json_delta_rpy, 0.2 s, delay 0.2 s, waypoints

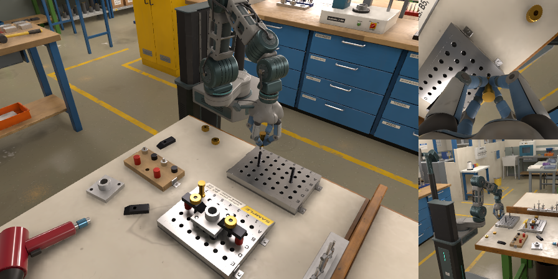R 377 -212 90, -1 0 -100, -9 100 0, 9, tips 0 -14 155, 15 0 155, 0 14 156, -14 0 155. Base. Camera 838 -917 703, -57 56 -60, 70 72 0

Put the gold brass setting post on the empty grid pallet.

{"arm": {"position": {"x": 0.8, "y": 0.7, "z": -13.1}, "rotation": {"roll": 0.3, "pitch": -0.3, "yaw": 0.7}, "grip": 0.00, "thumb": {"thumb_x": 0.0, "thumb_y": 17.8, "thumb_z": -10.1}, "index": {"index_x": -26.8, "index_y": 0.0, "index_z": -17.9}, "middle": {"middle_x": 0.0, "middle_y": -27.8, "middle_z": -18.1}, "ring": {"ring_x": 26.8, "ring_y": 0.0, "ring_z": -17.9}}, "base": {"forward": -0.1, "left": 0.0, "turn_left": 0.0}}
